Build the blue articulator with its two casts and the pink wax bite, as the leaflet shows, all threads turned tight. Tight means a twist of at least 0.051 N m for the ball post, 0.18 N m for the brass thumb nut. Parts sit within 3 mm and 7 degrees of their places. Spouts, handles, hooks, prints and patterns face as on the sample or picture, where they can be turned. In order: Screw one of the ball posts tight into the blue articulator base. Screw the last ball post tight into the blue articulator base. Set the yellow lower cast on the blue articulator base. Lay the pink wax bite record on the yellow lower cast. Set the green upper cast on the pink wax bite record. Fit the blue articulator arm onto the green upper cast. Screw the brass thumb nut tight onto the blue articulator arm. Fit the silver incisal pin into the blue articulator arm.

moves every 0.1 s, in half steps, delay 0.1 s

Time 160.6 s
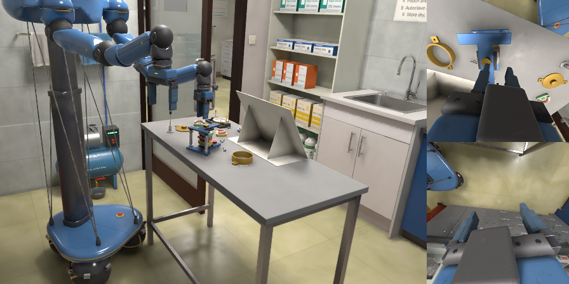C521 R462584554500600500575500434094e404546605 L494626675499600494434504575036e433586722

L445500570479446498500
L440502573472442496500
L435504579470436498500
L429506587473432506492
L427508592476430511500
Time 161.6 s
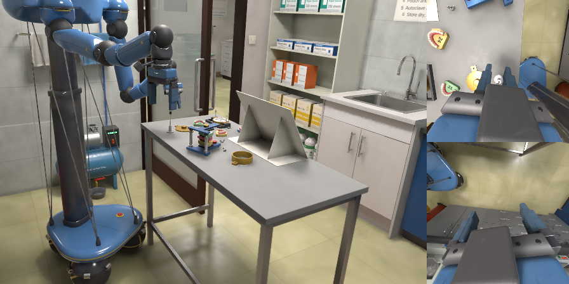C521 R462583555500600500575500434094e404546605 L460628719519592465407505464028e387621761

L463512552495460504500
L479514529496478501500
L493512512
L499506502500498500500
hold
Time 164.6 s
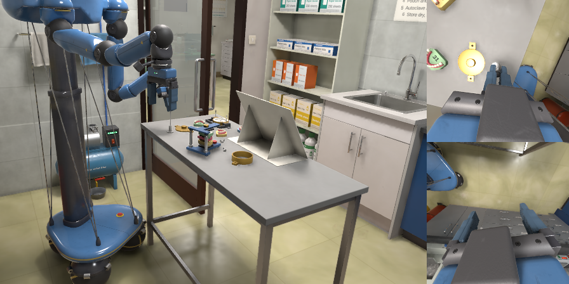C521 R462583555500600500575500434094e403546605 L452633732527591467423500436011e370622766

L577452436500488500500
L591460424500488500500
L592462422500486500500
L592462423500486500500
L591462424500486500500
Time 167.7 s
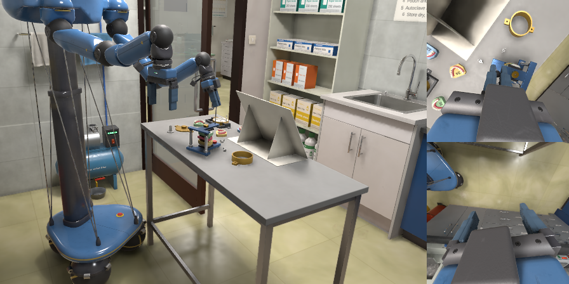C521 R462583554500600500575500434094e403546605 L513613680534592480448500415011e432592730

L498524501
L498544501
L499560502
L499566502
L499564502
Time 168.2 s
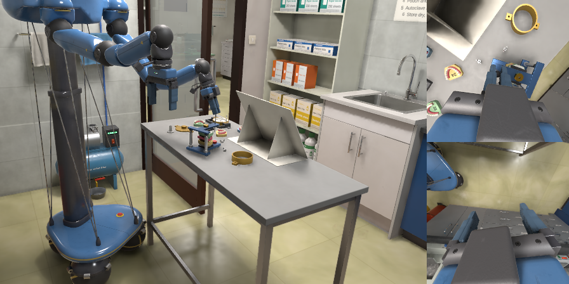C521 R462583554500600500575500434094e403546605 L513624680534592480448500415011e429595731

L498546501
L498528501
L500512500
hold
hold
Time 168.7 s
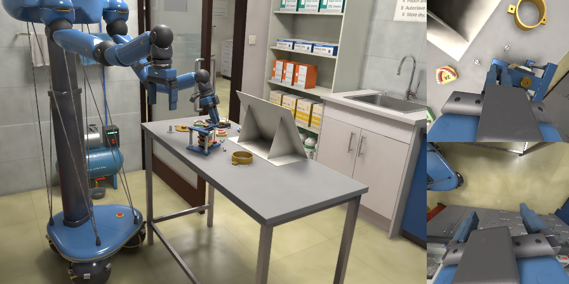C521 R462583554500600500575500434094e403546605 L513634681534592480448500415011e427598733

L500498500502500499513
hold
L498498501500500500500
hold
hold
L500500500
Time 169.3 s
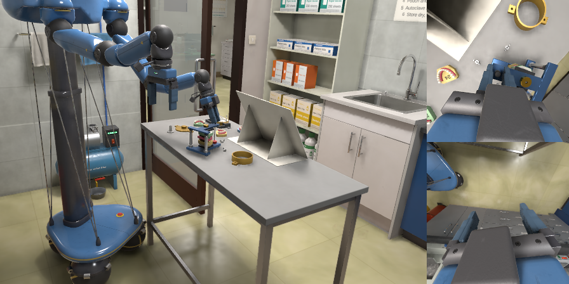C521 R462584554500600500575500434094e403546605 L513634681534592480448501415024e427598733

hold
hold
L500486500
L496470501
L484452511
L466440520500500500540
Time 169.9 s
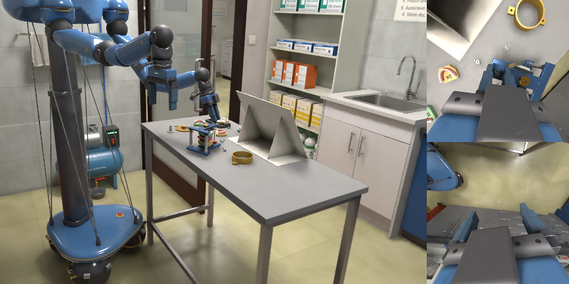C521 R462584554500600500575500434094e403546605 L513631681534592480448501415024e427598733

L447448532500500500540
L436466539500500500540
L447482534500500500540
L467490522501500502540
L486496510501500502540
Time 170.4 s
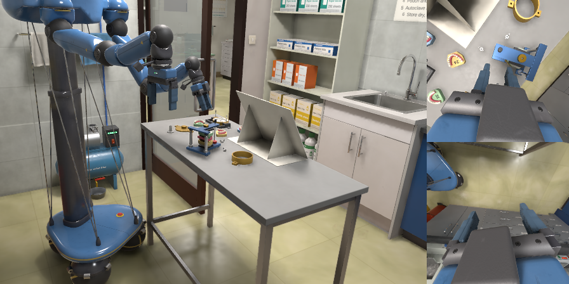C521 R462583555500600500575500434094e404546605 L500619689534592480448501415043e420604737

L496500501500500500537
hold
hold
hold
hold
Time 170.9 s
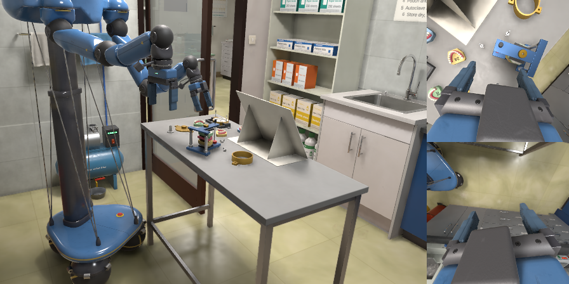C521 R462584554500600500575500434094e404546605 L498619690534592480448501415094e419605737

hold
hold
hold
hold
hold
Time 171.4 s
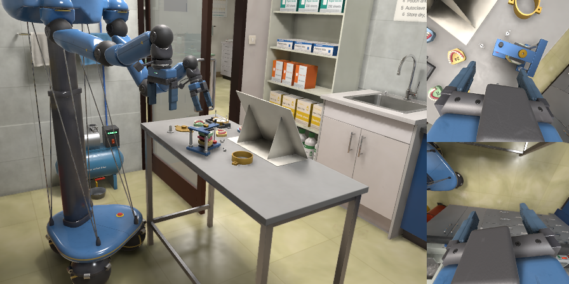C521 R462583554500600500575500434094e403546605 L498619690534592480448501415094e419605737

hold
hold
hold
hold
hold
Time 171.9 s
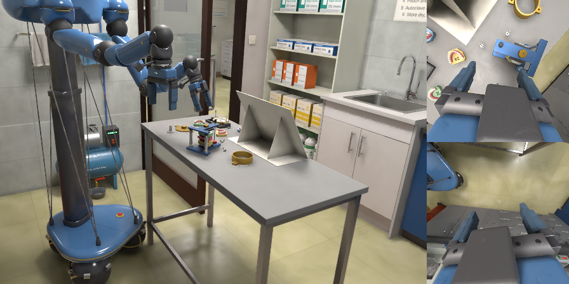C521 R462583555500600500575500434094e403546605 L498619690534592480448501415094e419605737

done
